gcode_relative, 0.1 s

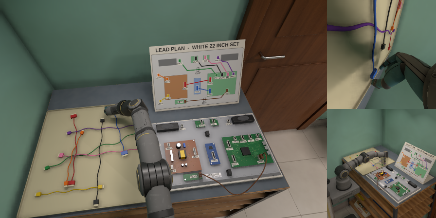R 731 192 864, 77 16 -62, -20 98 0, 22, tips 13 15 104, 12 63 105, 5 36 62. Base. Camera 160 14 1601, 58 -7 -81, -12 -99 0

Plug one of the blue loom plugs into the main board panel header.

G91 G1 X0.4 Y-0.2 Z-2.0 A0.0 B0.0 C0.0 S22.4
